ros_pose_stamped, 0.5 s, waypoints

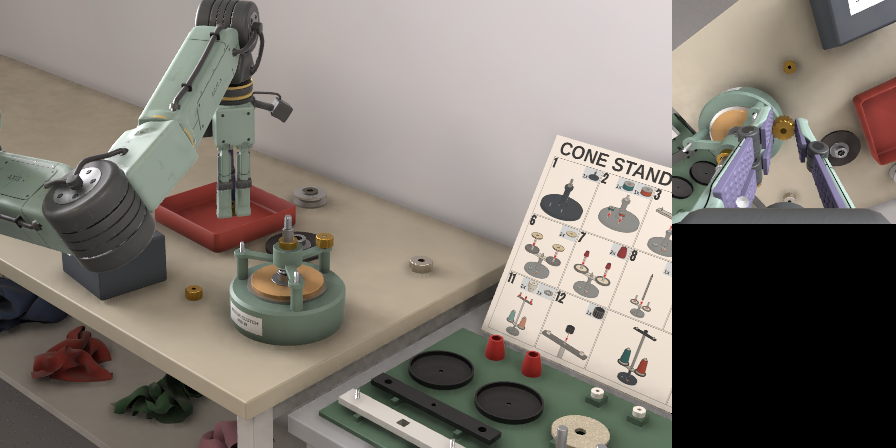R 514 -219 953, 0 1 -100, 50 86 1, 23. Base. Camera -433 -1293 1571, 67 62 -42, 69 -73 2
pose: {position: {x: 0.5145, y: -0.2194, z: 0.9526}, orientation: {x: 0.261, y: 0.965, z: 0.003, w: 0.001}}
gripper: {position: 0.0228}
base: {forward: 0.0000, left: 0.0000, turn_left: 0.000}

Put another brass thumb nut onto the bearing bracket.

pose: {position: {x: 0.4991, y: -0.2585, z: 0.9346}, orientation: {x: -0.027, y: 1.000, z: -0.001, w: 0.002}}
gripper: {position: 0.0131}
base: {forward: -0.0005, left: 0.0000, turn_left: 0.000}
